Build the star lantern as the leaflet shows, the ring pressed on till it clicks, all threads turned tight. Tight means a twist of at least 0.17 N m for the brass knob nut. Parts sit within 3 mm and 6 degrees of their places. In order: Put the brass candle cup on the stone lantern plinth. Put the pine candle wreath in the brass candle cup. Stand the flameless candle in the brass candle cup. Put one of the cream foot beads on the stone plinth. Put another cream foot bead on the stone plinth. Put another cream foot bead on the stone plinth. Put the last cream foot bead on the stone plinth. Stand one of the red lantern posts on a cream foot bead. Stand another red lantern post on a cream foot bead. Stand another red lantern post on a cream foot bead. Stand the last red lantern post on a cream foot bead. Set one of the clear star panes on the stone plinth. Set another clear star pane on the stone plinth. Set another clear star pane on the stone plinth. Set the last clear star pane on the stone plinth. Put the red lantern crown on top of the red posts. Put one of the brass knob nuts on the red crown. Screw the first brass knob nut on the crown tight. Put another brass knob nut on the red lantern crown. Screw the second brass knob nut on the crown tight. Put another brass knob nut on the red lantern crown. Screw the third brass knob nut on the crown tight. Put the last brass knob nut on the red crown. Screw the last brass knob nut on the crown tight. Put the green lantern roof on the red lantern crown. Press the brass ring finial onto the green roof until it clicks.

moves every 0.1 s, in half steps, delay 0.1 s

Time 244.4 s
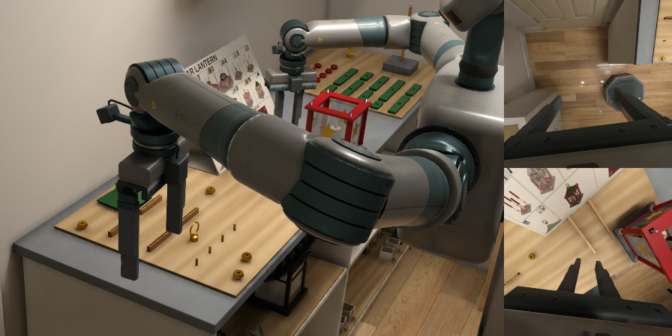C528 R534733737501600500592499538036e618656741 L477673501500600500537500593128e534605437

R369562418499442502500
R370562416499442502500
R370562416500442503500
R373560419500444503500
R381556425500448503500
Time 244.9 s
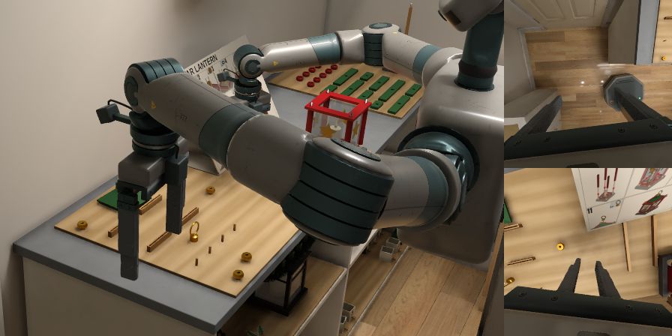C528 R507746720501600499569499573036e589664734 L477673501500600500537500593128e534605437

R404544441500458503500
R432532457500470503500
R463518476500482503500
hold
hold
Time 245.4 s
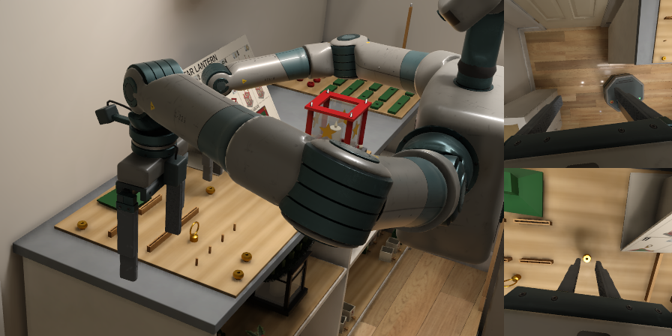C528 R493753711501600500552500586036e575669726 L477673500500600500537500593128e534605437

hold
hold
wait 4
R503498502
hold
hold
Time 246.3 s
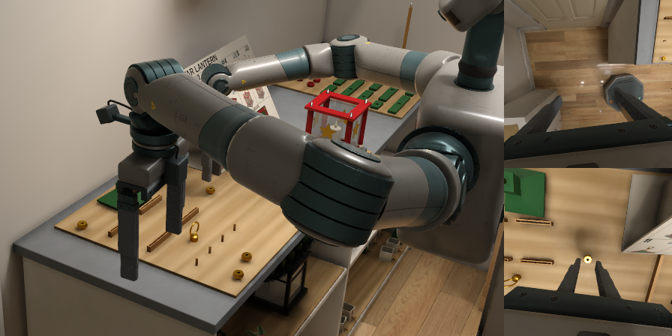C528 R493753712500600500552500586036e575669726 L477673501500600500537500593128e534605437

hold
R503518500
R503538500503502500500
R503554500
R501554498
R502544501
